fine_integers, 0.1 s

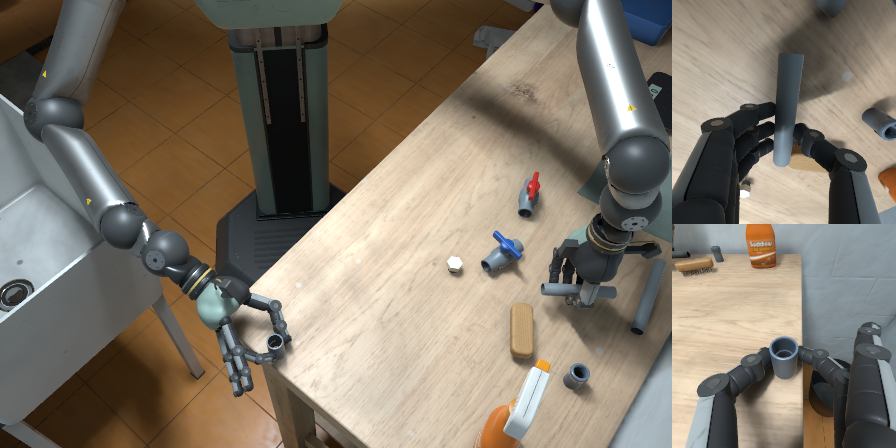R 670 -33 31, 58 71 -40, 79 -61 5, 21, tips 0 -20 144, 23 85 143, 0 18 146, -23 89 140. L 628 468 64, 2 -3 -100, 99 -14 2, 16, tips 0 18 145, 23 -16 147, 0 -16 147, -23 -16 147. Camera 1068 32 940, -57 5 -82, 9 100 0
67050,-3284,3099,-20553,-10445,-13862,2062,0,-2014,14395,2303,8452,14279,0,1818,14562,-2303,8948,13973,62760,46751,6419,23465,20419,-97,1636,0,1768,14465,2303,-1641,14674,0,-1638,14672,-2303,-1634,14671

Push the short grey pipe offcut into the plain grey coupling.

67046,-3197,3409,-20554,-10444,-13862,573,0,636,13170,2303,8888,13942,0,-2176,12272,-2303,8995,13966,62670,43166,9103,22939,19977,-1170,136,0,268,13865,2303,-726,14370,0,-723,14369,-2303,-720,14367
